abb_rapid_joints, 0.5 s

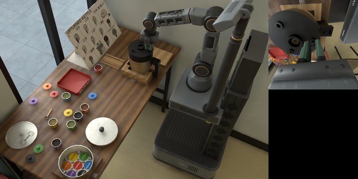R joints -4 -5 118 0 67 89, 391 25 246, 0 0 -100, -100 -9 0, 16. Torso joints 432. Base. Camera -59 1211 1420, 26 -57 -78, -91 -42 0
MoveAbsJ [-4.3,-5.4,118.2,0.1,67.0,89.3], vmax, fine, tool0;
g_MoveTo 16.4;
Set_torso [431.9];
Set_base [0.0,0.0,0.0];

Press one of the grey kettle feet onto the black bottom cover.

MoveAbsJ [-4.3,-5.0,119.0,0.1,65.8,89.9], vmax, fine, tool0;
g_MoveTo 0.0;
Set_base [0.2,0.0,0.0];
